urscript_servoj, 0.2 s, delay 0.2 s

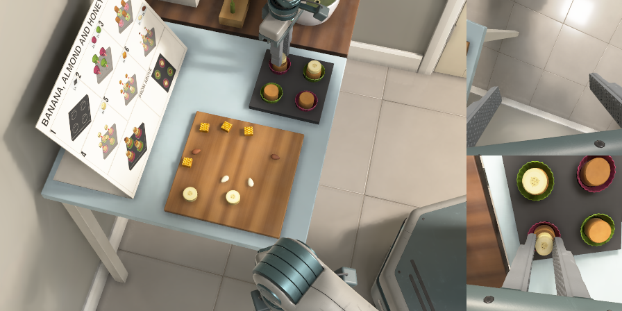R joints 111 82 -117 108 -89 82 -107, 477 -549 59, 0 1 -100, 74 67 0, 25. L joints 107 17 -92 73 104 -98 56, 688 78 260, 0 0 -100, 0 100 0, 128. Torso joints 592. Base. Camera 802 283 1307, -10 -44 -89, -96 27 -2
servoj([1.9291, 1.4351, -2.0453, 1.8819, -1.5601, 1.4387, -1.8706]) # right
rq_move(206) # right
servoj([1.8615, 0.3050, -1.5978, 1.2658, 1.8167, -1.7100, 0.9757]) # left
rq_move(0) # left
set_torso([0.592])
set_base([0.000, 0.000, 0.0000])

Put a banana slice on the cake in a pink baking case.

servoj([1.9138, 1.4347, -2.0498, 1.8802, -1.5680, 1.4198, -1.8708]) # right
rq_move(208) # right
